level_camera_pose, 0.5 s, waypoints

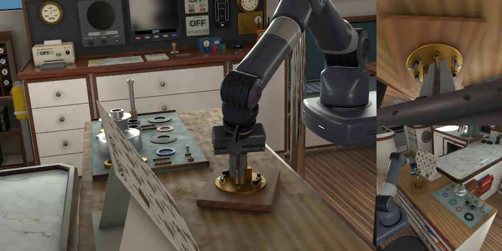R 87 435 1009, -3 94 35, -100 -1 -7, 7. Base. Camera 1368, -2 30 95, 100 6 0
R522609502497594535400499493007 B500500500

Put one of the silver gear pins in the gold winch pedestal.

R522610503497594534400499493004
